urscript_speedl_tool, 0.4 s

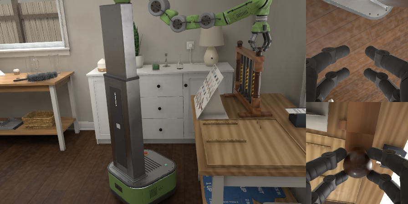R 593 234 1570, 0 100 -1, 99 1 13, 27, tips 19 -21 145, 18 22 146, -18 22 145, -18 -21 145. L -277 796 2163, -26 93 -24, -46 -34 -82, 20, tips 18 18 146, 18 -18 146, -18 -18 146, -18 18 146. Base. Camera 1402, -2 31 95, 100 5 0

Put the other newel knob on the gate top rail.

speedl(in_tool([0.001, 0.001, -0.001, -0.01, 0.00, -2.08]), a=5) # right
rq_move(201) # right
set_thumb([0.000, 0.000, 0.000]) # right
set_index([0.000, 0.003, 0.000]) # right
set_middle([0.000, 0.000, 0.000]) # right
set_ring([0.000, 0.000, 0.000]) # right
speedl(in_tool([0.000, 0.000, 0.000, 0.00, 0.00, 0.00]), a=5) # left
rq_move(214) # left
set_thumb([0.000, 0.000, 0.000]) # left
set_index([0.000, 0.000, 0.000]) # left
set_middle([0.000, 0.000, 0.000]) # left
set_ring([0.000, 0.000, 0.000]) # left
set_base([0.000, 0.000, 0.000])
